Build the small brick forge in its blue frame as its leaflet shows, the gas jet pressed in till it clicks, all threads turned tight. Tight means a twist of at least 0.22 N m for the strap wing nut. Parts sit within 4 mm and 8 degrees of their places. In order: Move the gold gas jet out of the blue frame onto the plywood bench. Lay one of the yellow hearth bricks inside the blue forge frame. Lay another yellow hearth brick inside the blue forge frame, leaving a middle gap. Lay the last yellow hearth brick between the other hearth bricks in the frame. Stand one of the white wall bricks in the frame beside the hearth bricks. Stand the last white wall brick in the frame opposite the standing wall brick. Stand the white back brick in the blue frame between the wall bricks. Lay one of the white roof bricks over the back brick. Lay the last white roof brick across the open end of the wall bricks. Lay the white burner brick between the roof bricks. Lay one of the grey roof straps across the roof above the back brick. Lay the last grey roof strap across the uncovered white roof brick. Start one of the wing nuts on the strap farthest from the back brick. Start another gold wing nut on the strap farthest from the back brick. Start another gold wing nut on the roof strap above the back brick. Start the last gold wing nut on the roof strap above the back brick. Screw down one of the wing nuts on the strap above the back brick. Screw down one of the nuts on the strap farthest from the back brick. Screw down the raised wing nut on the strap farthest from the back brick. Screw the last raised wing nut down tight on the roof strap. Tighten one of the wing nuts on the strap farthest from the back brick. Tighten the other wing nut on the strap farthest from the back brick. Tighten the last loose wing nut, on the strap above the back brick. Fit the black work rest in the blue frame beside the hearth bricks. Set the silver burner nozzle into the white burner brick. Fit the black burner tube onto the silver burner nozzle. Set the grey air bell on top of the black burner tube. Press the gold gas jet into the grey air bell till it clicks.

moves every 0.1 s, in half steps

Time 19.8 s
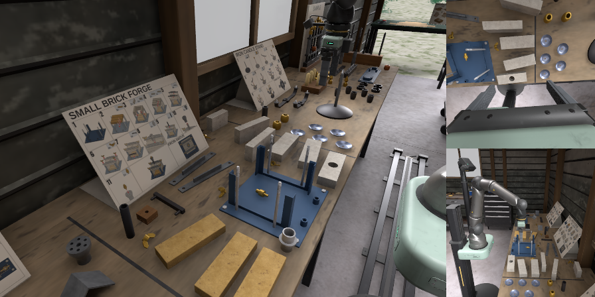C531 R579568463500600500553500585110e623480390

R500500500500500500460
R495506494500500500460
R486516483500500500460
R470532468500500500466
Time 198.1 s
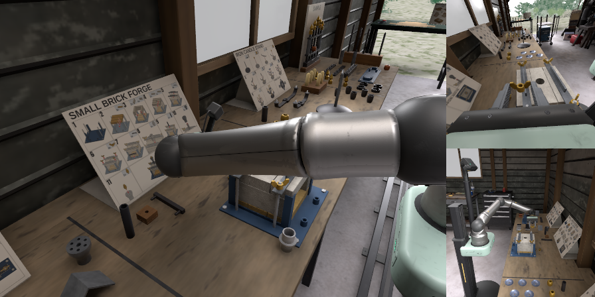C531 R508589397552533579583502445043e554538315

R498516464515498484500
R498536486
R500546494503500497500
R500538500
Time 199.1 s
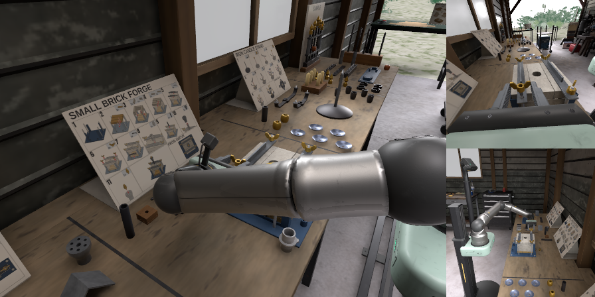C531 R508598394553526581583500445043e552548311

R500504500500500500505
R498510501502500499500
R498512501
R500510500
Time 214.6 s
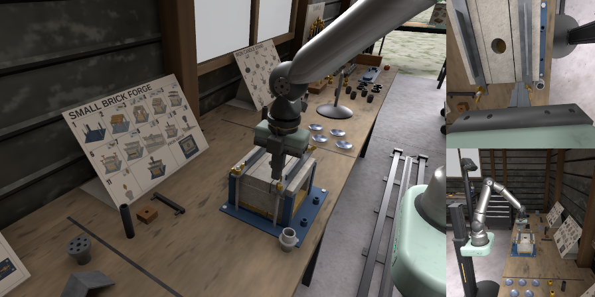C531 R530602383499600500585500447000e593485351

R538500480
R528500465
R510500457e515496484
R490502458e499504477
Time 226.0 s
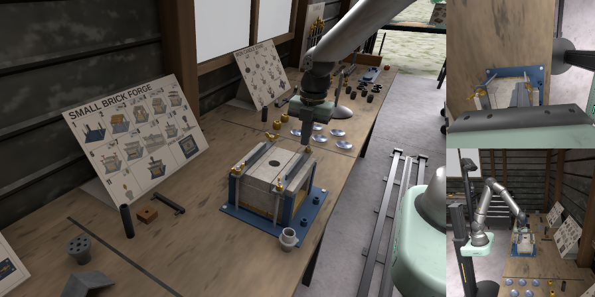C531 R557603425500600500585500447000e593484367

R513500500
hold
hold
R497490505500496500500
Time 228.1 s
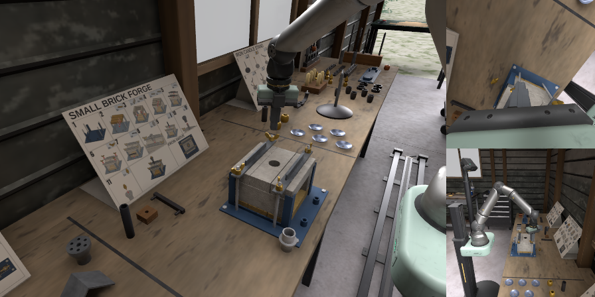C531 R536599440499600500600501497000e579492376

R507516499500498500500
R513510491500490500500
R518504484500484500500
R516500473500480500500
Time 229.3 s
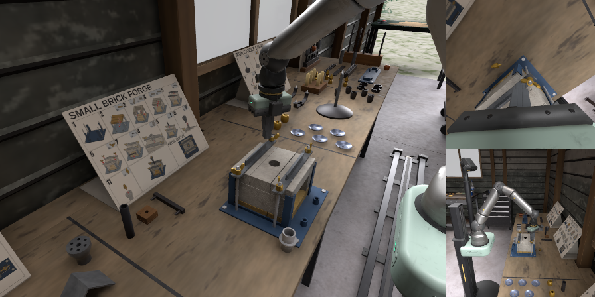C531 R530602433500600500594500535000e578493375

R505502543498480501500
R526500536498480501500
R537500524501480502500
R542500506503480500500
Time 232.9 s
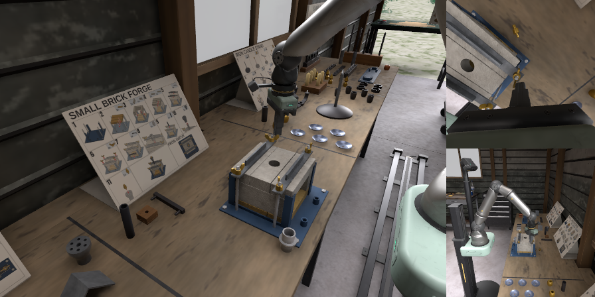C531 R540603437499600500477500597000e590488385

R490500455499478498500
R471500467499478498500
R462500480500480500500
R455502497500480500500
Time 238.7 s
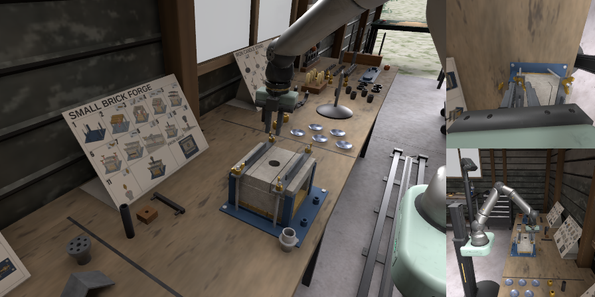C531 R535600435500600500591500459021e577493371

R524492485500432500500e537480503
R530496479500418500500e543476507
R533498480500412500500e545476509
R531500481500410500500e542480509
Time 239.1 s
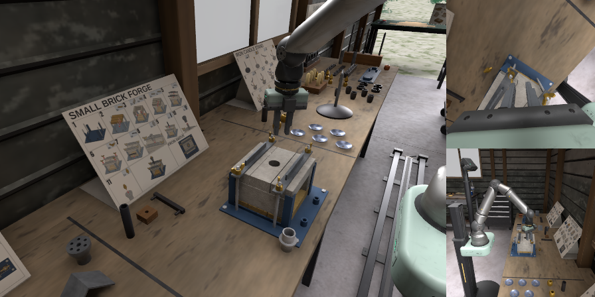C531 R542598431500600500598500517021e586488372

R530500479500410500500
R530500479500410500500
R531500481500410500500
R530500482500410500500
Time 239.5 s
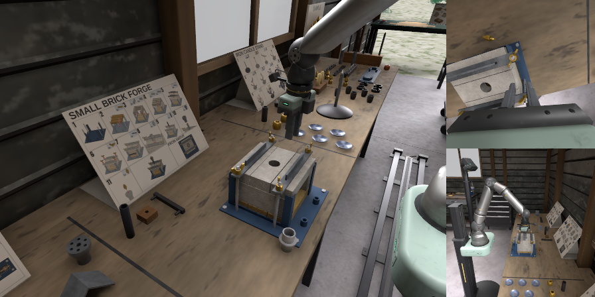C531 R548598426499600500564501577021e596484373

R528498481500410500500
R528498481502410499500
R527500482502410499500
R527500482500414500500
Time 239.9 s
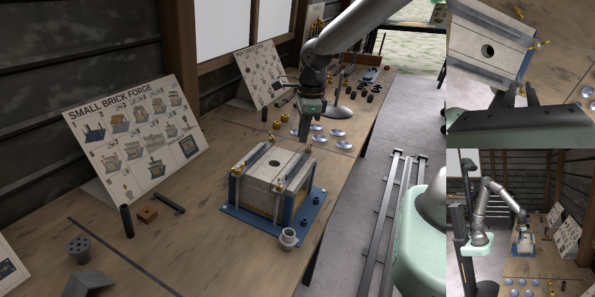C531 R554598423500600500509500600021e604481374

R522500486499428498500
R518500490500446500500
R509500492500466500500
R505498496500482500500
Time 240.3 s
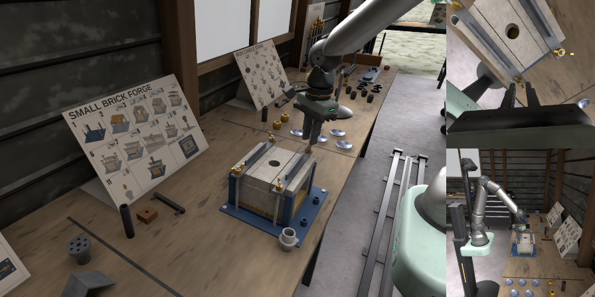C531 R558598420500600500459500591021e609480373

R502500499
hold
hold
hold
hold
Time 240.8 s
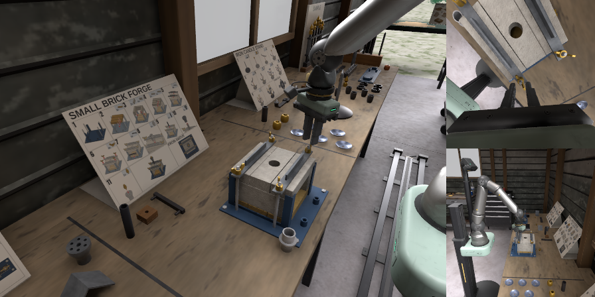C531 R559598420500600500456500590021e609480373

R500500500500486500500
R500500500500474500500
R500500500500476500500
R500502500500482500500
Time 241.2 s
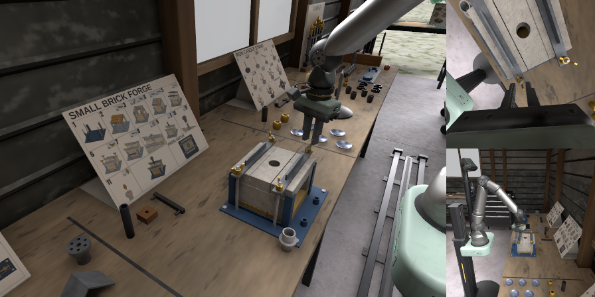C531 R559598420500600500442500582021e609480373

R500512500500490500500
R500522500
R500526500
R500522500500504500500
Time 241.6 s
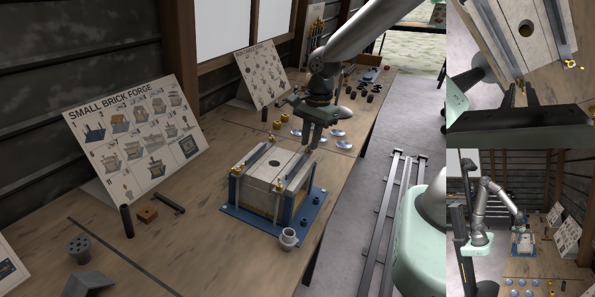C531 R559603420500600500440500580021e606481375

R500516500500526500500
R500510500500552500500
R500504500500576500500
R500500500500592500500e488502489
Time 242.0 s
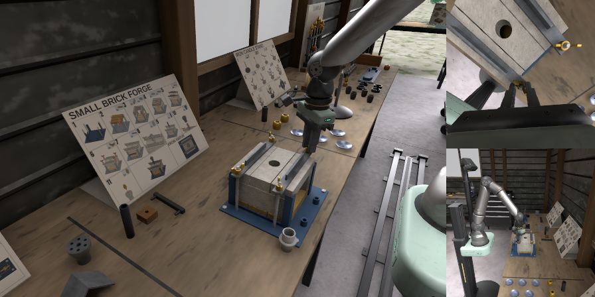C531 R559605420500600500482500598021e604481375

R499500498500600500500
R500500500499602498500
R500500500499602498500
R500500500500602500500
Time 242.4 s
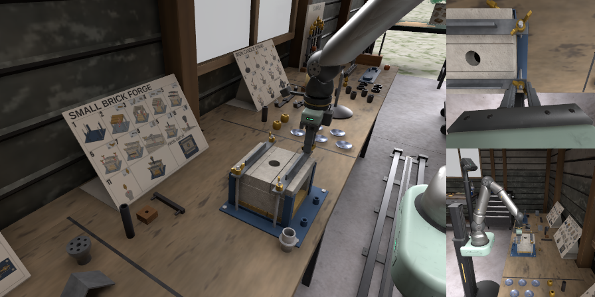C531 R559605420500600499547500588022e601482372

R500500500500602500500
R500500500500602500500
R500498500500604500500
R500498500500602500500e487504482
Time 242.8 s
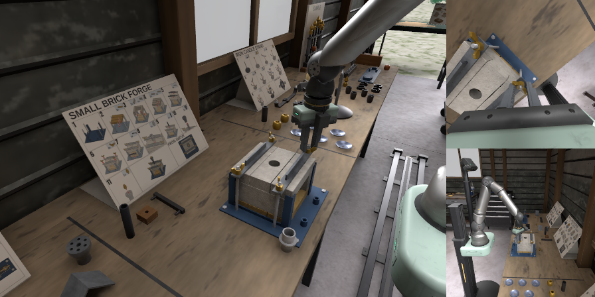C531 R559605420500600500595500530024e600482370

R500498500500594500500
R500498500500586500500
R500500500498568501500
R500500500498548501500
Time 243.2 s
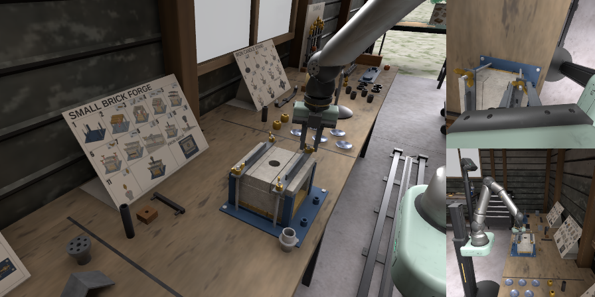C531 R559605420499600499595500467025e597483367

R500498500500530500507
hold
R500500500500508500507
hold
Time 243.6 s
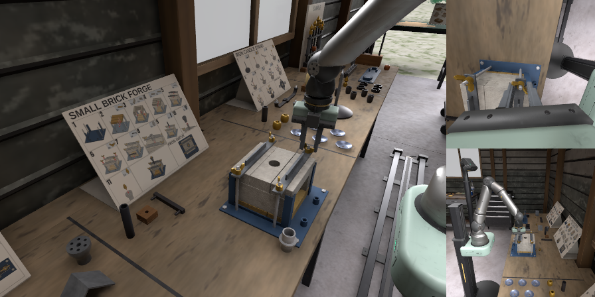C531 R559605420500600500592500461026e597483367

hold
R500498500500494500510
R500496500500482500500
R500484500500482500500
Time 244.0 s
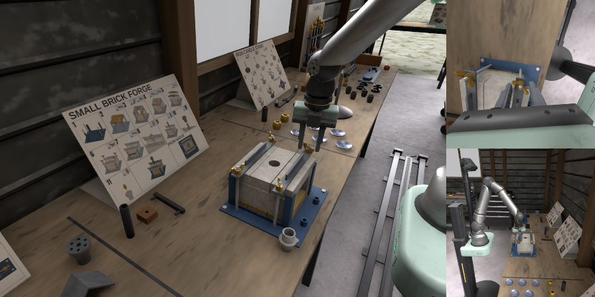C531 R559604420500600500594500467036e597483367

R499472498500484500485
R494472490500472500500
R487482482500456500500
R479492470500436500500
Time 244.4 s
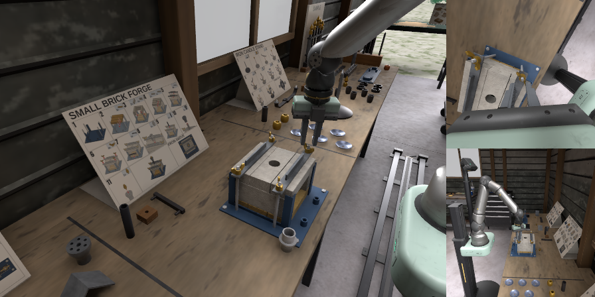C531 R557599417500600500600500496021e603481367

R474498461500420500500
R472500455500414500500
R472500455500414500500
R472498458500414500500
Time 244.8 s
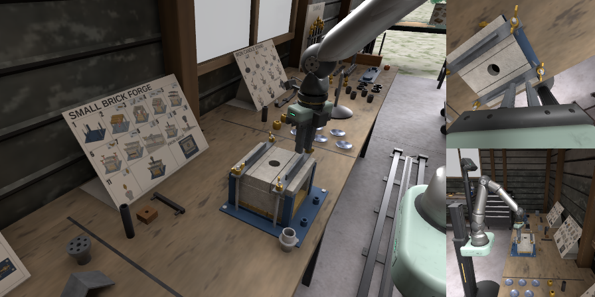C531 R550599407500600500581500558021e605480366

R472498458500414500500
R472500458500414500500
R472500458500412500500
R472500458500412500500
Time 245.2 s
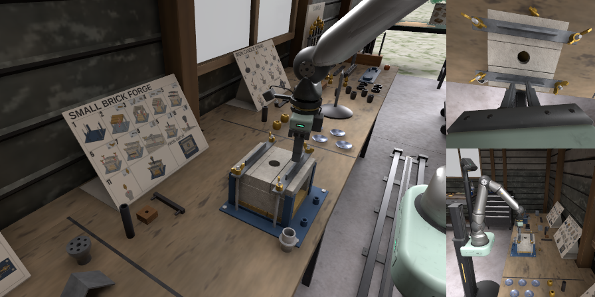C531 R544598398500600500527500596021e605481366

R473500460500414500500
R474500461500414500500
R474500461500414500500e489502491
R474498461500412500500e488504489
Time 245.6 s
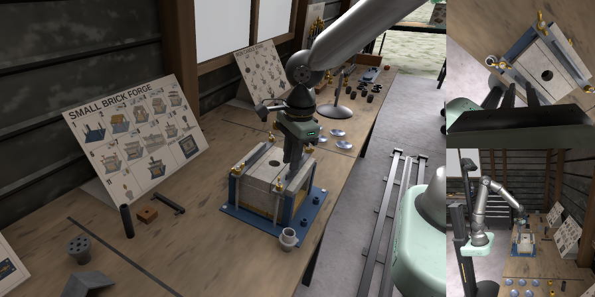C531 R538598389500600500462500592021e603481364

R473498460500412500500
R474500461500414500500
R477500464500418500500
R481500472500432500500
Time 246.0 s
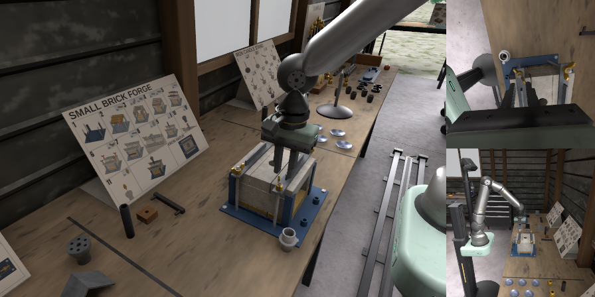C531 R533598381500600501417500556021e601482363

R485500479500450500500
R491500487500470500500
R496500493500484500500
hold
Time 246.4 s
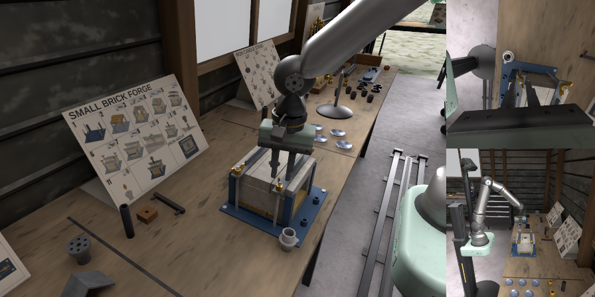C531 R531598378500600501405500532021e599482363

R499500498
hold
hold
hold
R500512500497500500500
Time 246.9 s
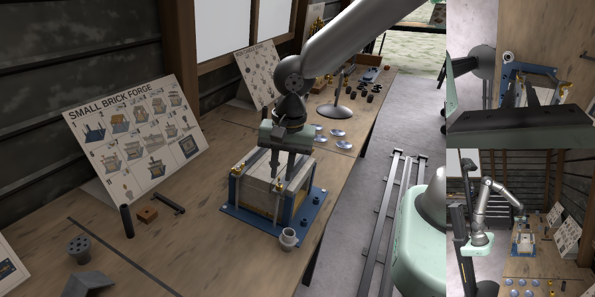C531 R531598378500600500405500532021e599482363

R500522500
R500526500
R500522497500504500500
R499516498500524500500
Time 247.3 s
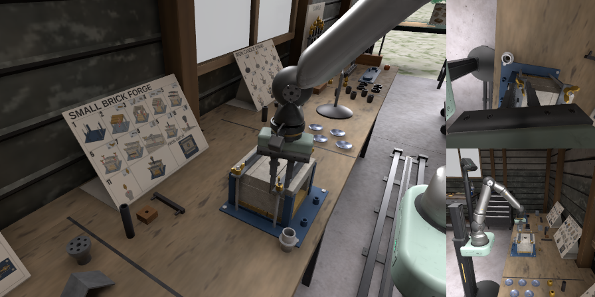C531 R531604378500600500407500536021e596483363

R500510500500548500500
R500504500500570500500
R500500500500586500500
R500500500500592500500e498500483
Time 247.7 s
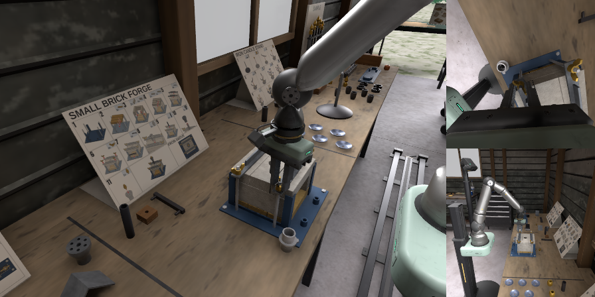C531 R531604378500600499440500580022e595484361

R499500498500594500500
R499500498500596500500
R500500500500596500500
R500500500498596501500
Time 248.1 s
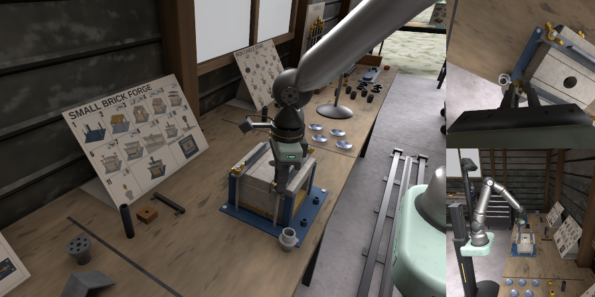C531 R531604378500600500509500600022e594484358

R500500500498596501500e497502479
R500500500500594500500
R500500500500594500500
R500500500500588500500
